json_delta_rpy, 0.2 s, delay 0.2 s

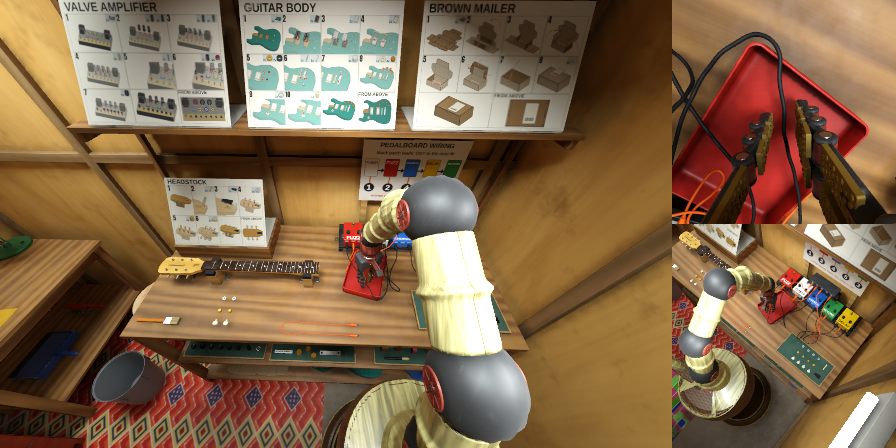R 552 6 58, 0 -1 -100, -28 96 -1, 24. Base. Camera 61 183 900, 70 -8 -71, -11 -99 0

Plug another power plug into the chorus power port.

{"arm": {"position": {"x": 0.4, "y": 0.0, "z": -0.2}}}
